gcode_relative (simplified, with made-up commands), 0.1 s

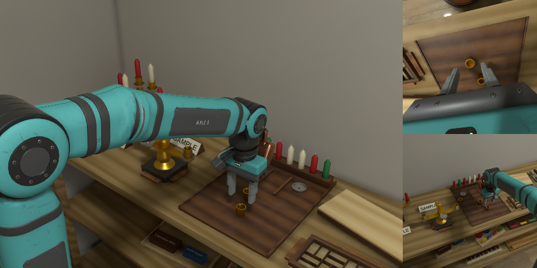R 603 25 80, 0 0 -100, -14 99 0, 50. Camera -79 -537 782, 60 62 -51, 71 -70 -2

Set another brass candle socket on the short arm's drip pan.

G91 G1 X0.7 Y0.1 Z-7.0 A0.0 B-0.4 C0.0 S38.0
